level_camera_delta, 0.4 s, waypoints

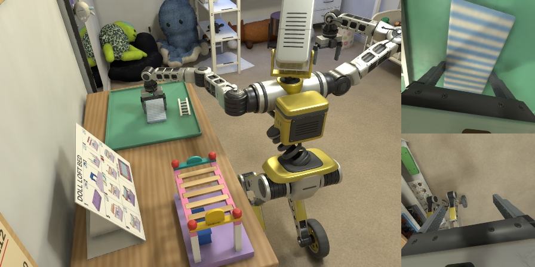R 569 693 1480, 0 100 0, 97 0 24, 110. L -313 891 1441, 0 100 0, -98 0 -18, 99. Base. Camera 913, -5 60 80, 100 8 0

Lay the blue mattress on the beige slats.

L500485500500500500490 B500500500
